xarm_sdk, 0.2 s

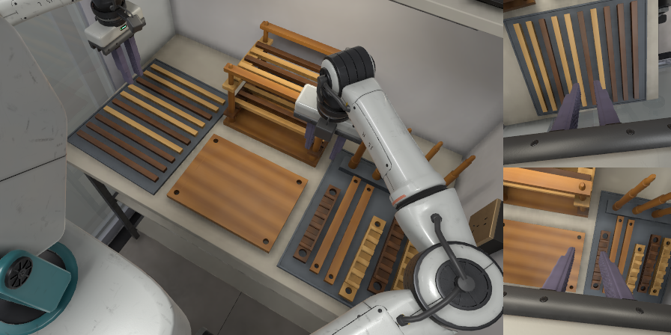R 556 -175 238, 18 1 -98, 4 -100 0, 45. L 540 339 189, 0 0 -100, -100 4 0, 25. Base. Camera 113 -236 846, 46 23 -86, 51 -86 4
right.set_servo_cartesian([556.1, -174.8, 238.1, -180.0, -10.6, 2.5])
right.set_gripper_position(297)
left.set_servo_cartesian([539.5, 339.4, 189.4, -179.8, 0.0, -92.3])
left.set_gripper_position(163)
base.move(0.0, 0.0, 0.0)

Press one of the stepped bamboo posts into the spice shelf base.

right.set_servo_cartesian([556.6, -175.0, 237.8, -179.9, -10.5, 2.4])
left.set_servo_cartesian([539.9, 339.8, 188.9, -179.8, 0.0, -92.2])
base.move(0.3, 0.0, 0.0)
